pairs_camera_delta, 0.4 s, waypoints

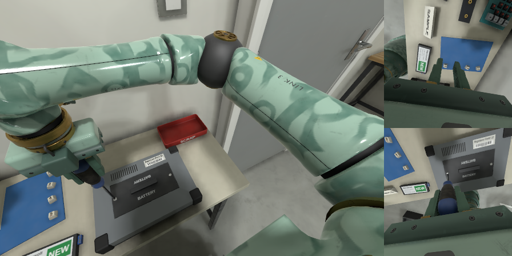R -213 94 323, -1 68 73, 89 -33 33, 29. L -478 178 293, 0 68 74, -45 -66 61, 24. Base. Camera 504, 0 -68 -73

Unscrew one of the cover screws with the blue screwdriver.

R: position x=-2 y=+0 z=-1 rotation rx=-0.4 ry=+37.0 rz=+40.3 grip=-29 | L: position x=+0 y=+0 z=+0 | base forward=+0 left=+0 turn_left=+0.0
